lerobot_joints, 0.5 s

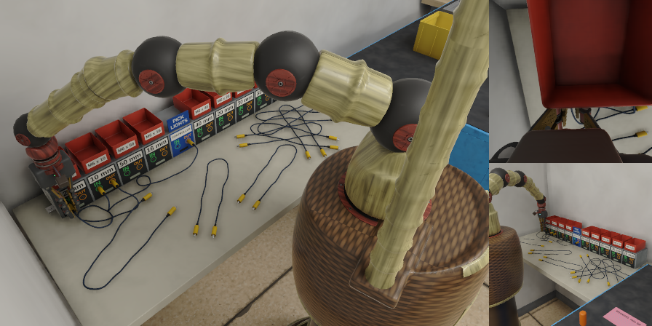R joints -21 72 14 39 0 55 34, 783 287 54, 0 0 -100, -22 -97 0, 11. Torso joints 422. Base. Camera -44 602 883, 43 -60 -68, -82 -57 -2
{"j1.pos": -20.8, "j2.pos": 71.5, "j3.pos": 14.4, "j4.pos": 38.9, "j5.pos": 0.0, "j6.pos": 55.1, "j7.pos": 33.7, "grip.pos": 8, "t1.pos": 421.8, "forward.pos": 0.0, "left.pos": 0.0, "turn_left.pos": 0.0}

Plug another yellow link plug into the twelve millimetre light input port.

{"j1.pos": -20.4, "j2.pos": 72.5, "j3.pos": 13.6, "j4.pos": 37.5, "j5.pos": -0.8, "j6.pos": 54.6, "j7.pos": 33.7, "grip.pos": 0, "t1.pos": 421.8, "forward.pos": 0.2, "left.pos": -0.1, "turn_left.pos": 0.0}
